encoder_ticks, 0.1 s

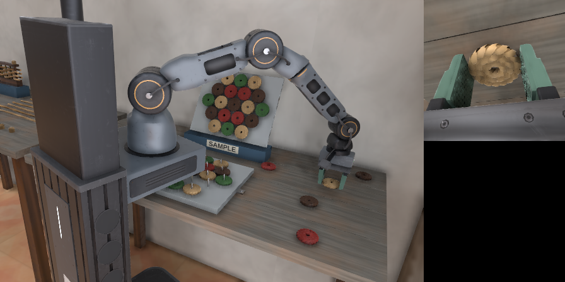R joints 44 60 73 0 46 -57, 464 -390 51, 1 -1 -100, -23 97 -1, 53. Torso joints 556. Base. Camera -471 -689 524, 70 61 -37, 67 -74 6
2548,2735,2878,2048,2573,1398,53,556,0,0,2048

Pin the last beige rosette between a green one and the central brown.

2525,2636,3010,2042,2545,1482,44,556,0,0,2048
